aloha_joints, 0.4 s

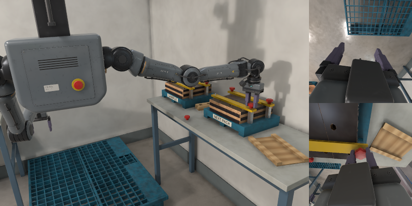R joints -5 66 94 31 16 -98 -42, -1 -925 1020, 1 1 -100, -91 -42 -1, 32. L joints 16 -1 -5 86 3 -102 2, 525 214 848, 0 0 -100, 0 -100 0, 94. Torso joints 483. Base. Camera -1043 -69 1501, 90 -27 -34, -30 -95 -5
[0.288, -0.012, -0.082, 1.497, 0.053, -1.785, 0.030, 1.00, -0.090, 1.144, 1.638, 0.549, 0.272, -1.706, -0.729, 0.34, 0.483, 0.000, 0.000, 0.000]

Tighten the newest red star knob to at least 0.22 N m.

[0.287, -0.012, -0.082, 1.499, 0.053, -1.786, 0.030, 1.00, -0.008, 1.249, 1.561, 0.349, 0.586, -1.608, -0.120, 0.24, 0.483, 0.000, 0.000, 0.000]
